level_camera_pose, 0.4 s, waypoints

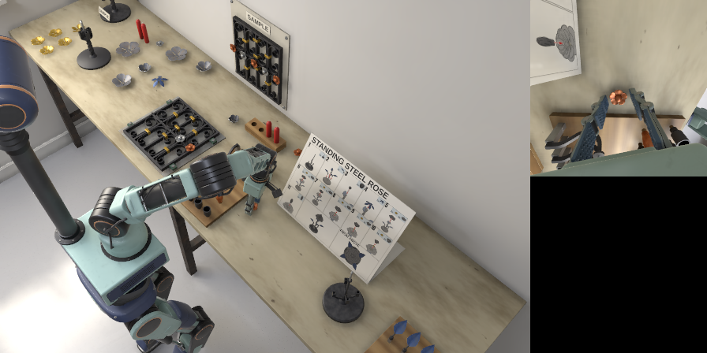R -48 1440 972, -13 99 6, -45 -1 -89, 49. Base. Camera 1468, 0 80 60, 100 0 0
R488860493487599506455499411049 B500500500

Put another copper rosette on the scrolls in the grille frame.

R488860493487599506455499411009
